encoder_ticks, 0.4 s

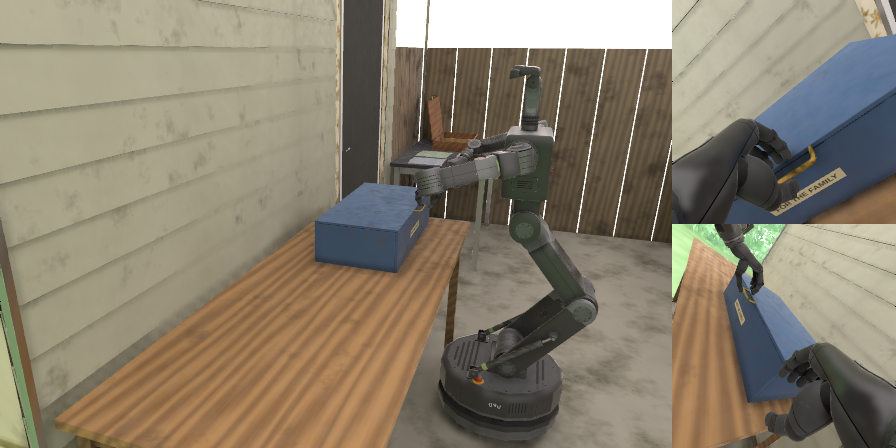R joints 84 103 -102 118 144 -38 -78, 328 -337 972, 21 31 -93, 53 76 38, 48, tips 15 15 125, 21 78 126, 4 79 126, -12 79 122, -27 82 109. L joints 78 28 -102 139 13 -109 105, 372 59 966, 36 0 -93, -93 -1 -36, 28, tips 15 -26 124, 21 -68 125, 4 -71 125, -12 -68 122, -27 -70 109. Torso joints 322. Base. Camera -21 2176 1572, 33 -89 -31, -94 -35 1
3003,3219,893,3393,3685,1614,1162,48,15,15,125,21,78,126,4,79,126,-12,79,122,-27,82,109,2933,2364,888,3634,2197,812,3246,28,15,-26,124,21,-68,125,4,-71,125,-12,-68,122,-27,-70,109,322,0,0,2048

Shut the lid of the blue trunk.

3003,3220,893,3393,3685,1614,1162,48,15,15,125,21,78,126,4,79,125,-12,79,122,-27,82,109,2962,2371,997,3643,2366,809,3208,39,15,-21,124,21,-73,125,4,-73,125,-12,-73,122,-27,-75,109,322,0,0,2048
